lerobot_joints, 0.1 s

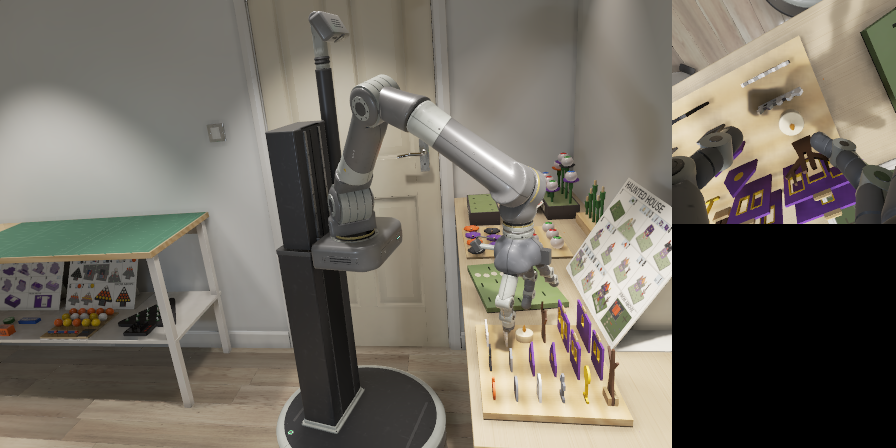R joints 47 33 24 92 -31 69 -114, 569 -280 97, 0 4 -100, 27 96 4, 72, tips 0 -57 176, 30 125 157, 0 39 178, -30 125 157. Torso joints 660. Base. Camera 685 -1289 649, -45 84 -31, 89 43 -12
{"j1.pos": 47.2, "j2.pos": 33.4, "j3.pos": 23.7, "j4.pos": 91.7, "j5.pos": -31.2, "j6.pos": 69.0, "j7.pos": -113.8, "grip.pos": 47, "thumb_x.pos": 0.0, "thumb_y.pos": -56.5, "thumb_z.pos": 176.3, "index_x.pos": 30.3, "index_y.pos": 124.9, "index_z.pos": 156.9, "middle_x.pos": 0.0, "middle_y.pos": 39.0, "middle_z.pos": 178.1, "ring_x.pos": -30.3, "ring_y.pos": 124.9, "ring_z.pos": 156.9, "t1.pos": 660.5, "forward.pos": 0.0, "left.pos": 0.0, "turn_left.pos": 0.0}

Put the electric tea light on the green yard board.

{"j1.pos": 46.0, "j2.pos": 35.4, "j3.pos": 23.4, "j4.pos": 92.9, "j5.pos": -30.5, "j6.pos": 65.0, "j7.pos": -110.4, "grip.pos": 40, "thumb_x.pos": 0.0, "thumb_y.pos": -47.5, "thumb_z.pos": 176.3, "index_x.pos": 30.3, "index_y.pos": 124.8, "index_z.pos": 157.0, "middle_x.pos": 0.0, "middle_y.pos": 35.0, "middle_z.pos": 178.1, "ring_x.pos": -30.3, "ring_y.pos": 124.8, "ring_z.pos": 157.0, "t1.pos": 660.5, "forward.pos": 0.0, "left.pos": 0.0, "turn_left.pos": 0.0}
